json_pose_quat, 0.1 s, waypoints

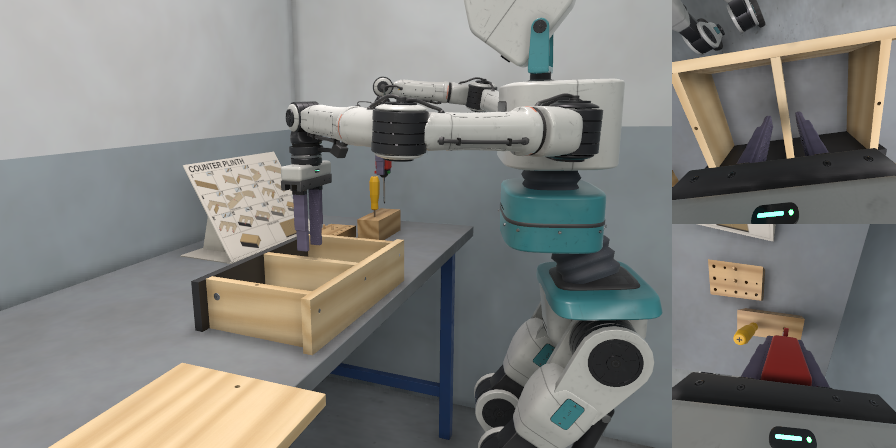R 462 -498 205, 0 1 -100, -27 -96 -1, 42. L 539 164 135, 0 0 -100, 27 96 0, 44. Base. Camera 246 1254 420, 21 -95 -21, -98 -20 -3
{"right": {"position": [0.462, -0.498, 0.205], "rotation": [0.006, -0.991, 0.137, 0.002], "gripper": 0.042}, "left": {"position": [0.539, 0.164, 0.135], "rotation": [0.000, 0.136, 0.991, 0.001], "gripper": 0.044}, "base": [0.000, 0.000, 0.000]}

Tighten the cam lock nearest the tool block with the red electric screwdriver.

{"right": {"position": [0.463, -0.497, 0.208], "rotation": [0.003, -0.991, 0.136, 0.003], "gripper": 0.032}, "left": {"position": [0.539, 0.164, 0.136], "rotation": [0.000, 0.136, 0.991, 0.000]}}
